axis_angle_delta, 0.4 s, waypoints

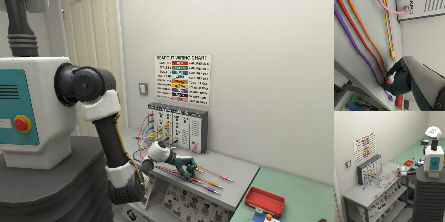R 328 -463 13, -34 -59 -73, 86 -51 2, 7, tips 14 30 125, 16 61 126, 7 43 74, -10 40 66, -21 39 60. Base. Camera -527 -467 595, 95 14 -28, 14 -99 -2

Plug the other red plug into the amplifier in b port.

position: -0.2 0.0 -0.2; rotation: 0.37 -0.37 0.86 0.1; gripper: 0.0; thumb: 0.1 0.8 0.0; index: 0.1 -0.6 0.0; middle: 0.0 0.0 0.0; ring: 0.0 0.0 0.0; little: 0.0 0.0 0.0
base: 0.0 0.0 0.0
